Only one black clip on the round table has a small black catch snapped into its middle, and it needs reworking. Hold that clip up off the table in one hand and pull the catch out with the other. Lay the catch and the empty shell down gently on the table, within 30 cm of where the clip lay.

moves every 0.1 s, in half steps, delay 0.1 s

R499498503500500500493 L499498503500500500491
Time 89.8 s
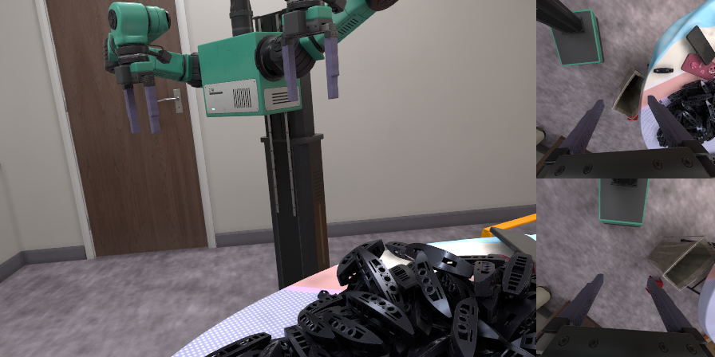C512 R433516481500600500569500428080e405467550 L521505435500600500569500428080e569448493

R504500500500504496500 L504504500500494500500
R514502496498508489486 L510512494500486500482
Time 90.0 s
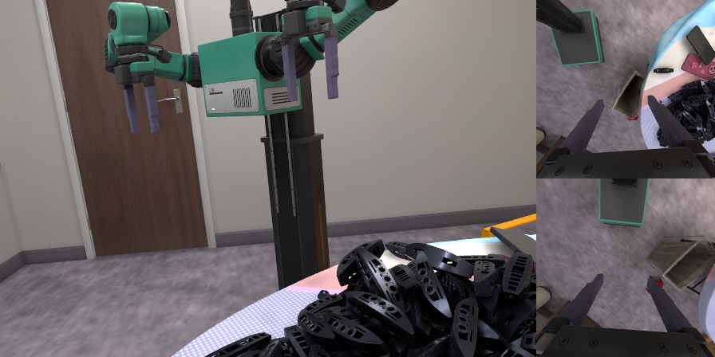C512 R433516481502600500568499427073e405467550 L521506435500600500570500429071e569448492

R522504491496514483500 L519518488500478500500
R531506485497520476493 L524526482500470500491
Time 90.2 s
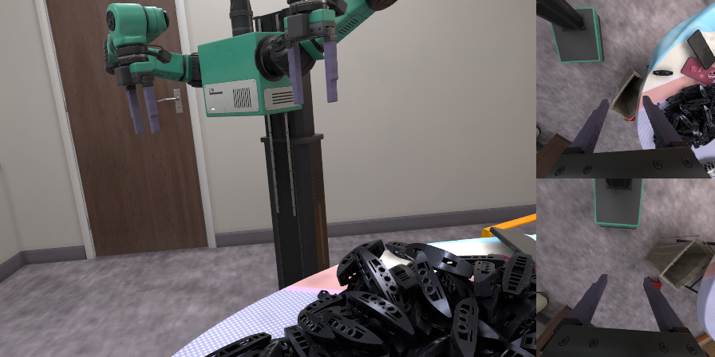C512 R436517480508600499564494424066e405469550 L523508433500600501576500435062e569448492

R534506483496522472500 L525530479499464498500
R534506483496524472493 L525532479497464499491
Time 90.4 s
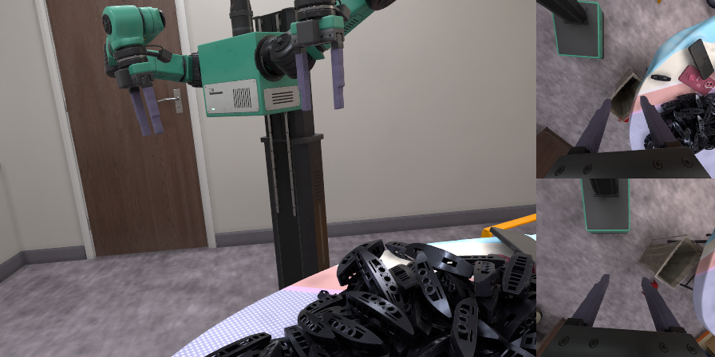C512 R440518478518598497556487419059e405471550 L526512431500600501584500446053e569448492

R534506483494524473500 L528532480498464501500
R534506483494522473493 L528530480500464500491
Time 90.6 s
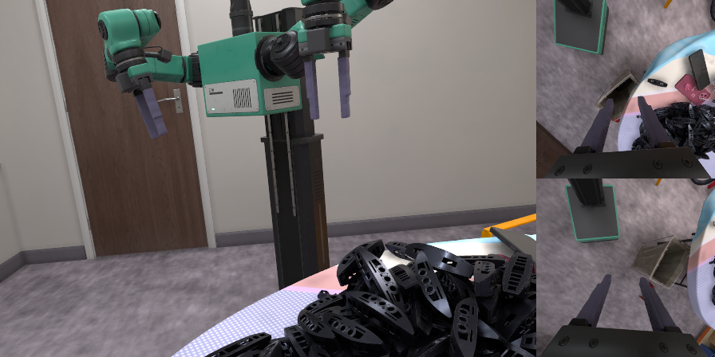C512 R443519475528596493547480414052e404473550 L529516428500600500591500458044e568448492

R534506483496522472500 L528530480499464498500
R533504481496524472500 L527532478497464499491
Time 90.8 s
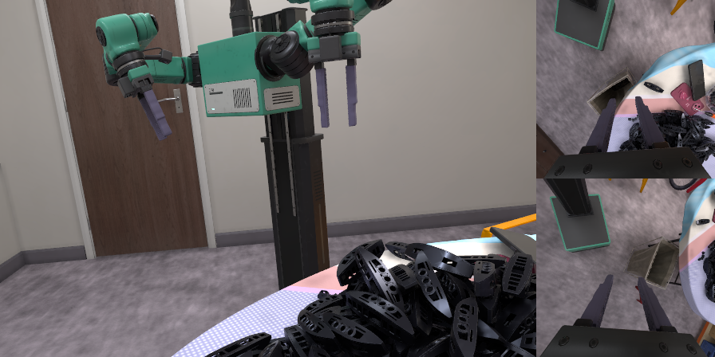C512 R447519473537592489537475411045e404476551 L532519426500600501596500471035e568448490

R532504480494524473500 L525532479498464501500
R532504480494522473500 L525530479500464500500
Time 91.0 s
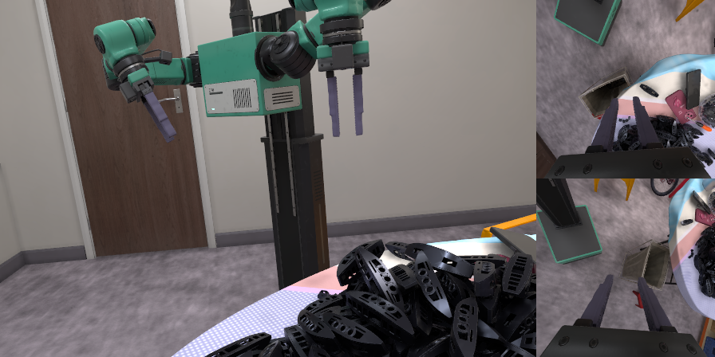C512 R451520471545588484525470408045e403479551 L535523423500600500599500485026e568449489

R533504481495522470500 L527530478499464498500
R533504481495522470500e493526512 L527532478497466499500
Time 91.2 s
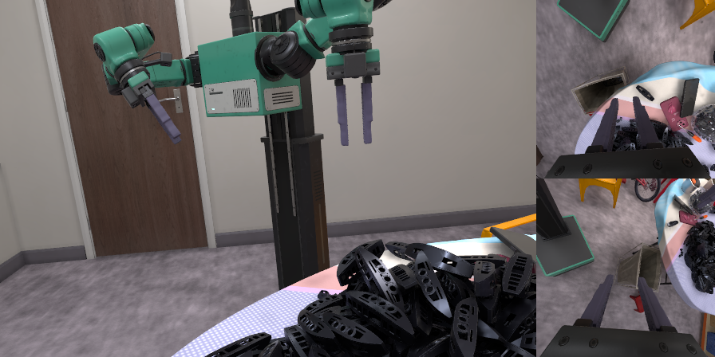C512 R455521468553582479514467407045e402483552 L538527420500600501600500499026e567450487

R532504480494522473500 L528532480497466499500
R533502481494524473500 L528530480499464498500
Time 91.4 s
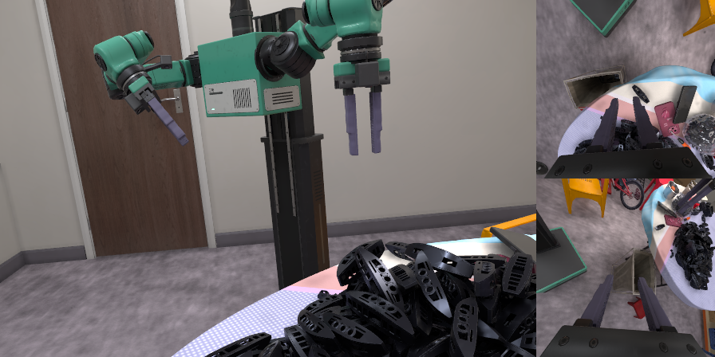C512 R458521466559576473502464407045e402485554 L541531418500600500599500512026e566451486

R530502481494524473500 L525532479500464500500
R530502481496522472500 L525532479498464501500
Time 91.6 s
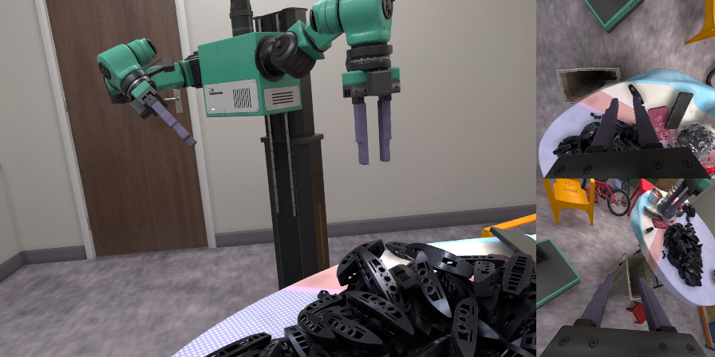C512 R462522463564569466490463408045e401488555 L544535415500600501597500526026e566452483

R530502481496522472500 L527536478497464499500
R529502479494524473500 L528540480499464498500
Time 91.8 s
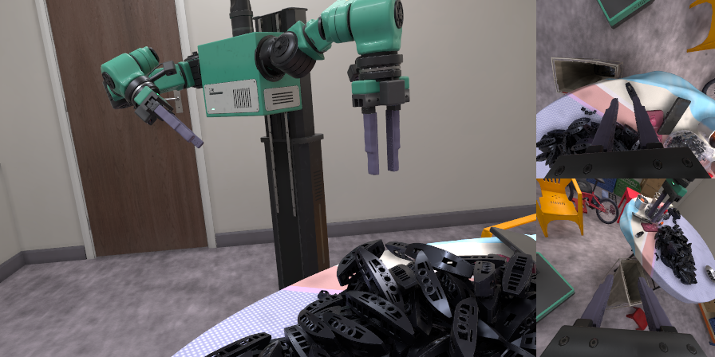C512 R465522461568561459478464409045e401492556 L547539413500600500592500539026e565454481

R529504479494524473500 L527548478500464500500
R528504480494524473500 L527560478498466501500
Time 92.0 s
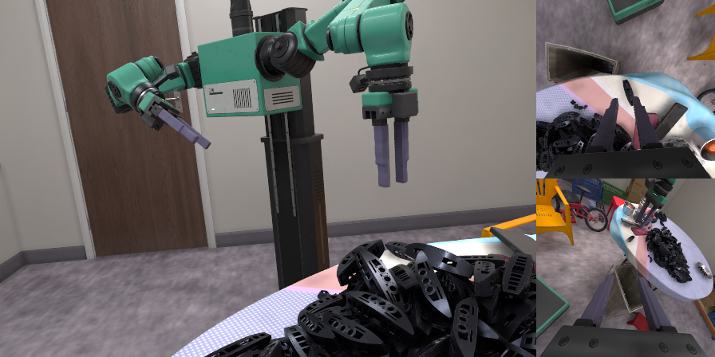C512 R468523458570553452466466412045e401495557 L550544410500600501585500552026e565458478

R524502482496520474500 L521566484497472499500
R522498486495516477500 L512566492497482499500
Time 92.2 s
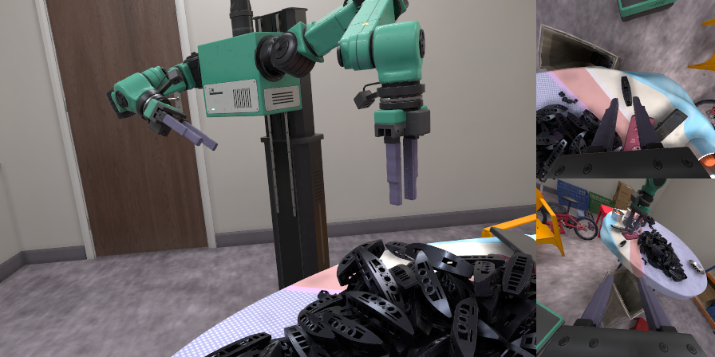C512 R471523456571546446456468416045e402499558 L552552408500600501579500561026e564462476

R518500491496514483500 L505554497
R511500495498510489500e503506501 L501538502
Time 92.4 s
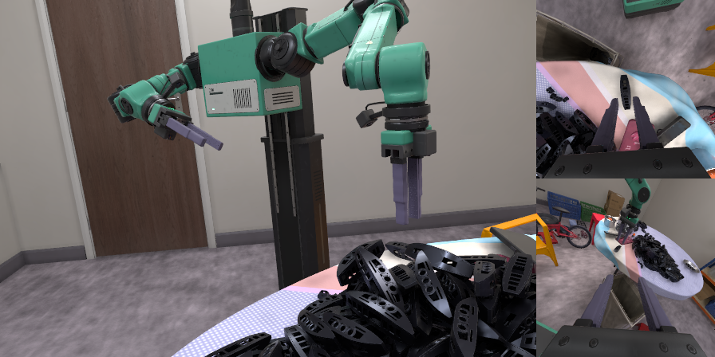C512 R473523454570540442449471419045e402501559 L553559407500600500577500564026e564466474

R506498498498506494500e502500499 L499520503499500498500
L501506502
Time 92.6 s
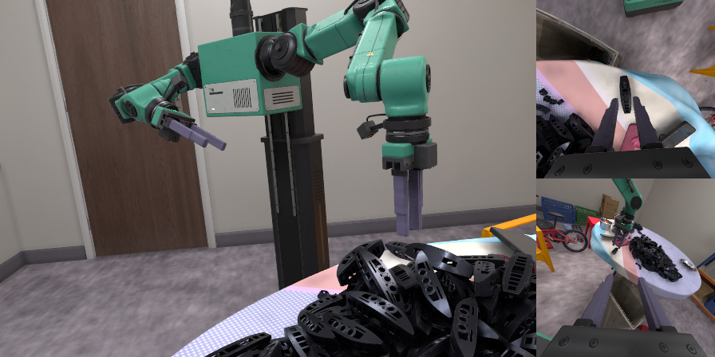C512 R474523454570538440447472420045e402501559 L553562407500600500577500564026e563467473

L499500503
hold
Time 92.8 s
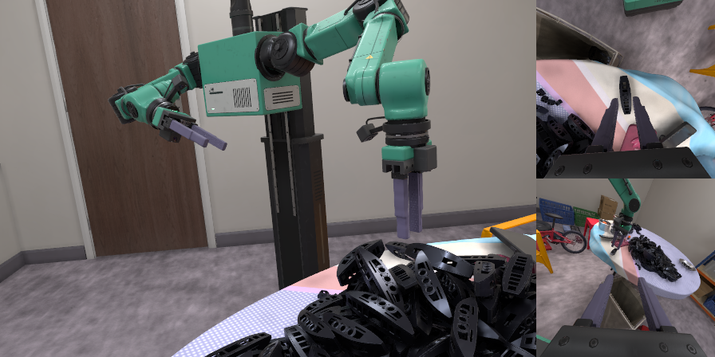C512 R474523454570538440446472420045e402501559 L553562407500600500577500564026e563467473

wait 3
R500498504 L500494504
hold
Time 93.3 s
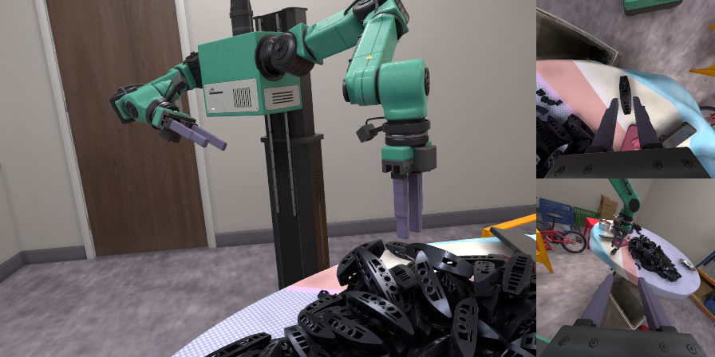C512 R474523454570538440446472420045e402501559 L553562407500600500577500564026e563467473

hold
hold
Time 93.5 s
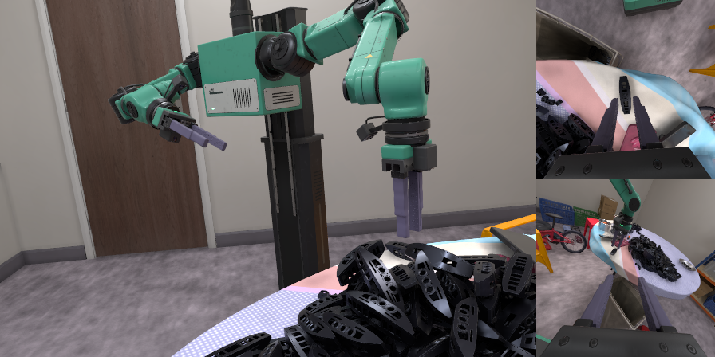C512 R474523454570538440446472420045e402501559 L553561408500600500577500564026e563466473

L499500503500500500491
L499512503
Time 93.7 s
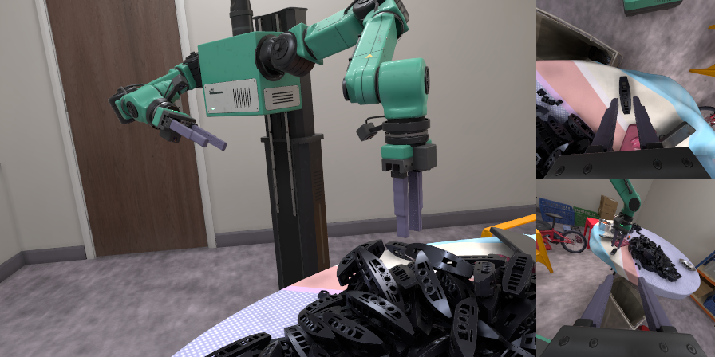C512 R474523454570538440446472420045e402501559 L553562408500600500577500564018e563467473

L499522503
L501522502
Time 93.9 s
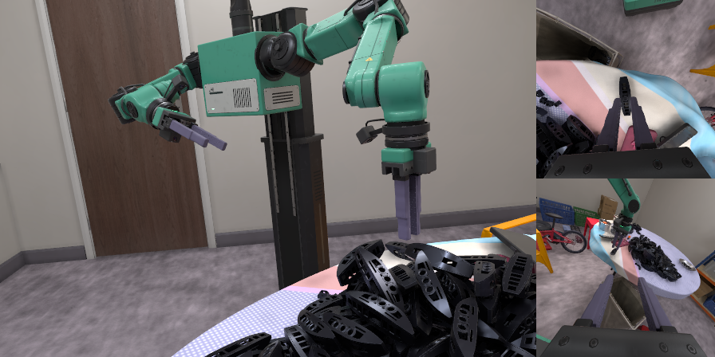C512 R474523454570538440446472420045e402501559 L553564408500600500577500564017e563468473

L500518500498500501500
L498514501
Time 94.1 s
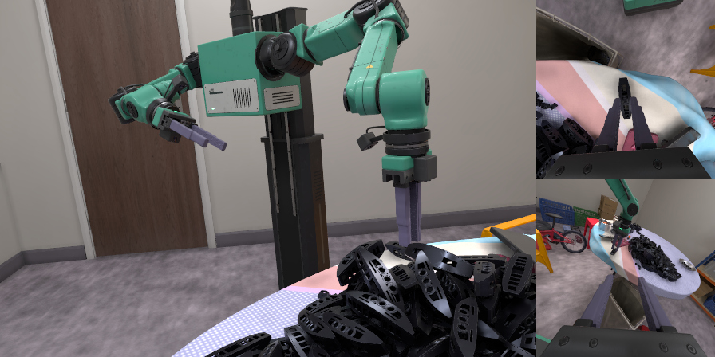C512 R474523454570538440446472420045e402501559 L553567407500600500577500564017e563470472

R500496504 L501508502
hold
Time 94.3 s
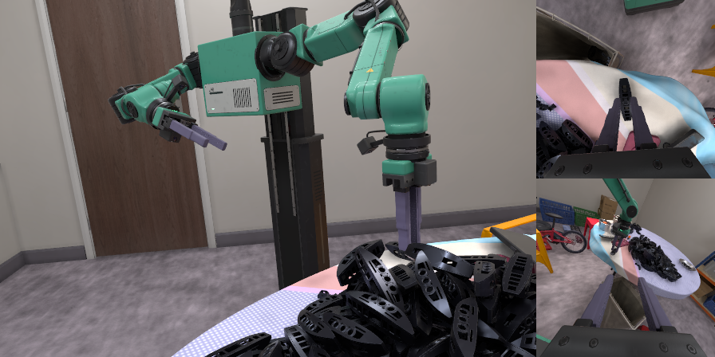C512 R474523454570538440447472420045e402501559 L553567407500600500577500564017e563470472

hold
hold
L501504502500500500483
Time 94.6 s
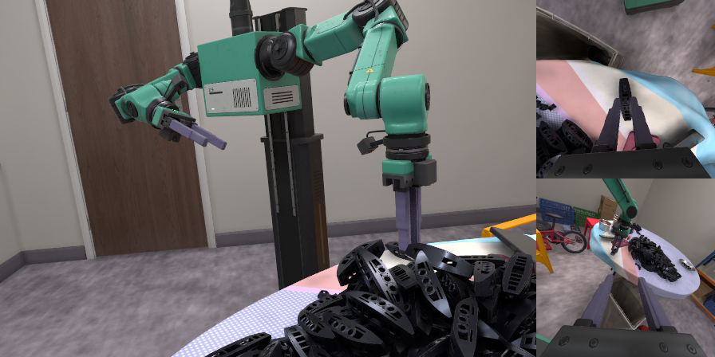C512 R474523454570538439446472420045e402501559 L553567407500600500577500564017e563470472

hold
hold
L499504503
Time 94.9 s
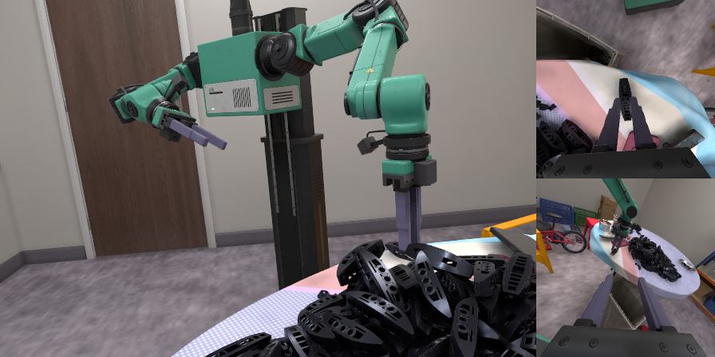C512 R474523454570538439447472420045e402501559 L553567407500600500577500564009e563470472

hold
hold
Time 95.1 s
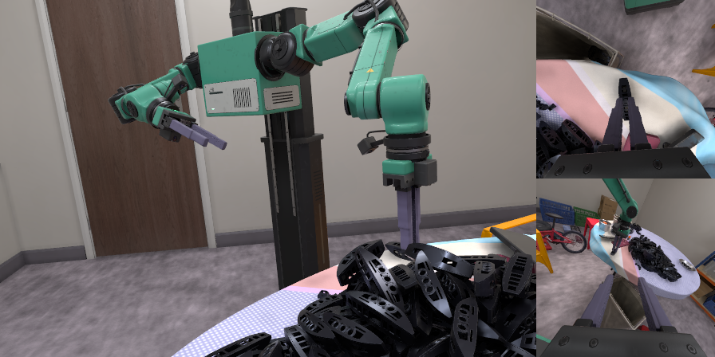C512 R474523454570538440447472420045e402501559 L553567407500600499577500564008e563470472

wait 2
R503500498500502496500 L499492503
R507500496497506492500 L499476503
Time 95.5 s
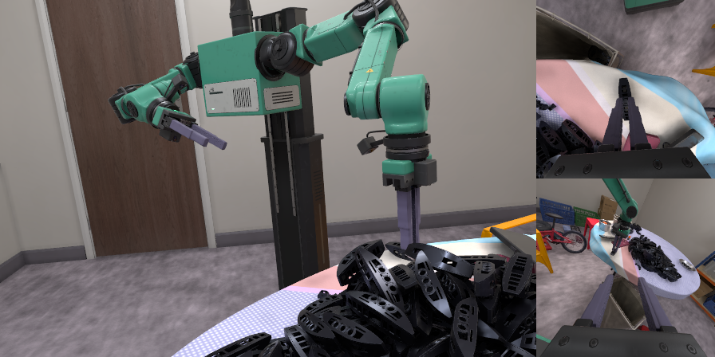C512 R474523454570538439446472420045e402501559 L553567407500600499577500564008e563470472

R510500494498510489500 L498456504
R511500495499510487500 L491440508
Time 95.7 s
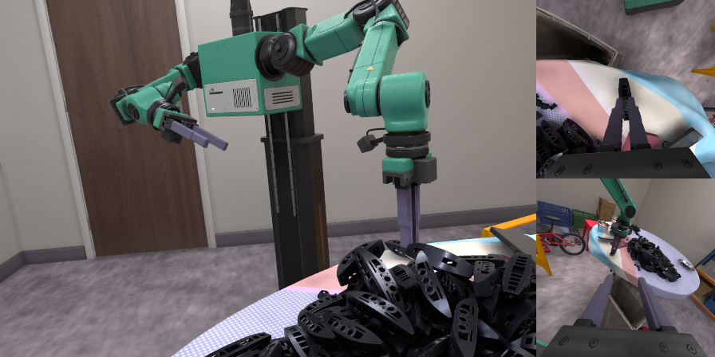C512 R475523453569535437443473422045e403503559 L553564407500600500577500564008e563467473

R513498494497510488500 L472428515
R514500491497512488500 L453426523503502501500
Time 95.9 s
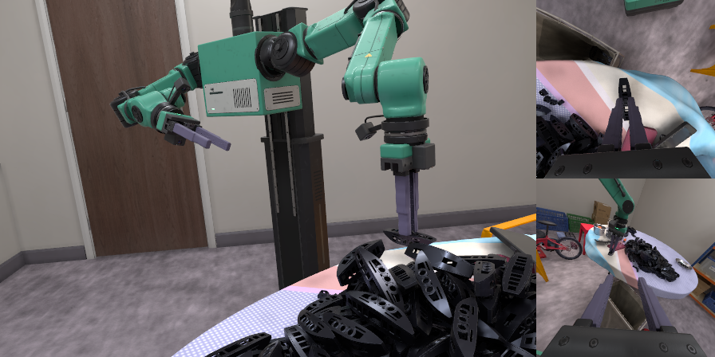C512 R476524452569531435439476424045e404505559 L551557408500600499577501564008e564462475

R514500491498512485500e524546504 L437438528503506501500e496466512
R512500490498512485500e530554507 L426450533501506502500
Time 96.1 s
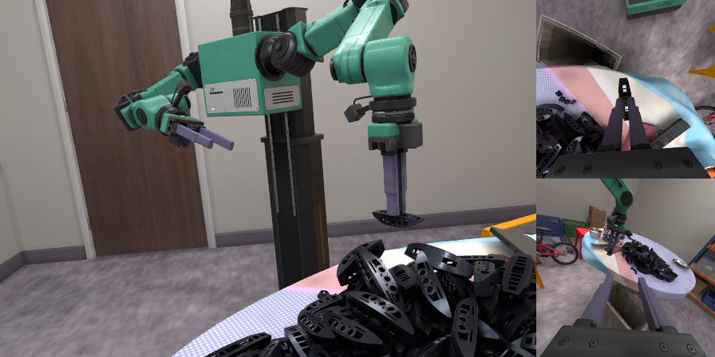C512 R478524451567527431435479427045e406510560 L545549410500600500578500563008e564458477

R512500490496512486500e535554506 L420456534501506502500
R512500492496512486500e539552509 L420456534501506502500
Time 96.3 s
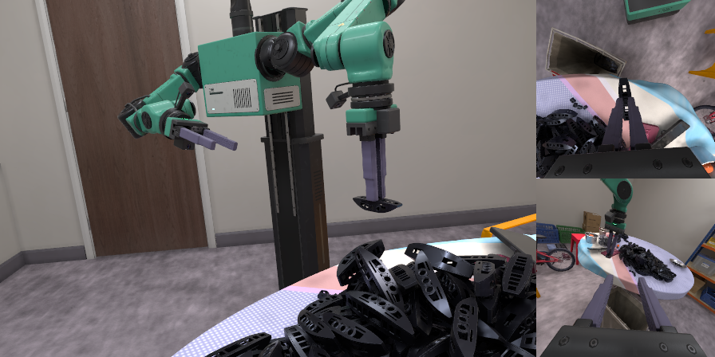C512 R479524449566523428430482430045e410516561 L537544414500600499579500561008e563455478

R512500492499512487500e546552509 L420458534500506500500
R511500491499512487500e549550509 L420456534500506500500
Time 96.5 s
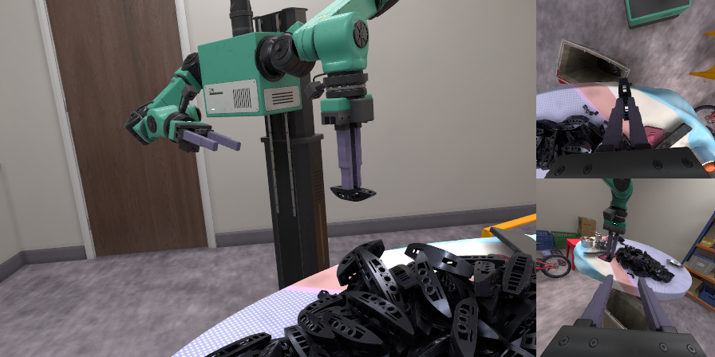C512 R481524448564519425427485434045e415521562 L528540417500600500581500559008e563453479

R514500491496512486500e550546508 L420458534501504502500
R514500491496512486500e555542508 L418458535501504502500
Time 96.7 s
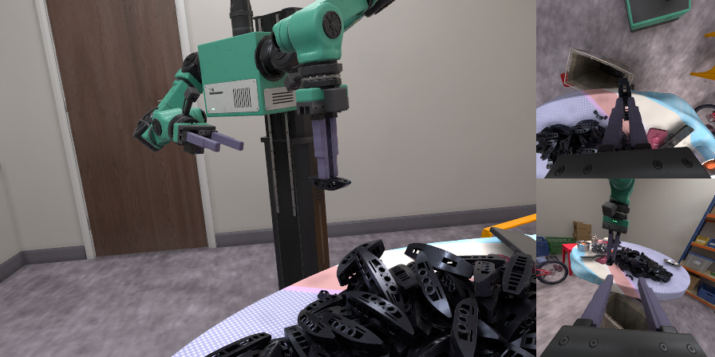C512 R482524447561515422423489437045e420526563 L519535421500600499582500557008e562453478

R511500491498512485500e558540508 L420458534501506502500
R512502492499512487500e558536508 L423458535501506502500
